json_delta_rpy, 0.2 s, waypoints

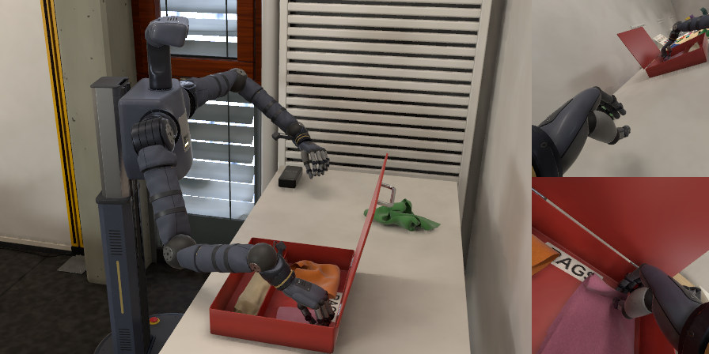R 539 -574 827, 17 0 -99, 97 -20 16, 6, tips 16 39 123, 21 60 125, 4 60 124, -12 58 122, -28 60 109. L 540 226 907, 16 -54 -83, -47 69 -55, 21, tips 15 -28 125, 21 -64 126, 4 -65 126, -13 -64 121, -28 -67 110. Base. Camera 482 -1882 1747, -5 92 -38, 100 6 0

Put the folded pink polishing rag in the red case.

{"right": {"position": {"x": 3.4, "y": -0.2, "z": 2.0}, "rotation": {"roll": -0.6, "pitch": -3.6, "yaw": -0.5}, "grip": 0.22, "thumb": {"thumb_x": -1.0, "thumb_y": -11.0, "thumb_z": 2.0}, "index": {"index_x": 0.0, "index_y": 6.0, "index_z": 1.0}, "middle": {"middle_x": 0.0, "middle_y": 6.0, "middle_z": 1.0}, "ring": {"ring_x": 0.0, "ring_y": 9.0, "ring_z": 0.0}, "little": {"little_x": 0.0, "little_y": 9.0, "little_z": 0.0}}, "left": {"position": {"x": 0.1, "y": 0.1, "z": 0.0}, "thumb": {"thumb_x": 0.0, "thumb_y": -0.3, "thumb_z": -0.1}, "index": {"index_x": 0.0, "index_y": -0.1, "index_z": 0.0}, "middle": {"middle_x": 0.0, "middle_y": -0.1, "middle_z": 0.0}}}
